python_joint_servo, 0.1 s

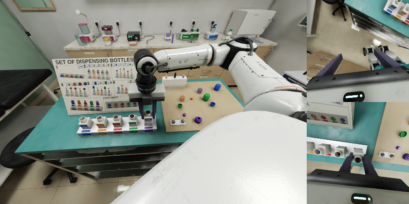R joints 93 51 -91 121 -88 90 -78, 383 -197 89, 0 0 -100, -54 -84 0, 39. L joints 121 71 -90 121 115 -110 55, 330 310 250, 0 0 -100, 0 -100 0, 128. Torso joints 371. Base. Head -36 46. Camera 135 -47 481, 56 -41 -72, -59 -81 0
right.servo_j([1.625, 0.898, -1.590, 2.110, -1.531, 1.573, -1.359])
right.gripper.move(0.039)
left.servo_j([2.119, 1.235, -1.564, 2.107, 2.013, -1.917, 0.953])
left.gripper.move(0.128)
torso.move(0.371)
base.move(0.000, 0.000, 0.000)
head.move(-0.627, 0.803)

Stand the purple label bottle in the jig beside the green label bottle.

right.servo_j([1.592, 0.900, -1.606, 2.112, -1.571, 1.545, -1.359])
right.gripper.move(0.035)
